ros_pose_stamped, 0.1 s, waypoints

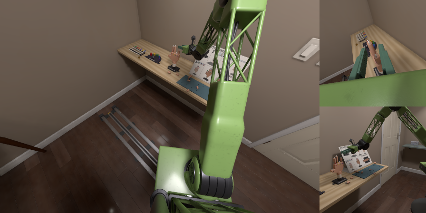R 1018 137 255, 77 60 -22, 60 -80 -6, 30. Base. Camera 12 204 725, 57 7 -82, 12 -99 0
pose: {position: {x: 1.0183, y: 0.1374, z: 0.2552}, orientation: {x: -0.747, y: -0.230, z: -0.584, w: 0.220}}
gripper: {position: 0.0299}
base: {forward: 0.0000, left: 0.0000, turn_left: 0.000}

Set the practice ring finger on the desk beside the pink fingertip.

pose: {position: {x: 1.0113, y: 0.1273, z: 0.2550}, orientation: {x: -0.773, y: -0.208, z: -0.565, w: 0.198}}
base: {forward: 0.0000, left: 0.0001, turn_left: 0.000}
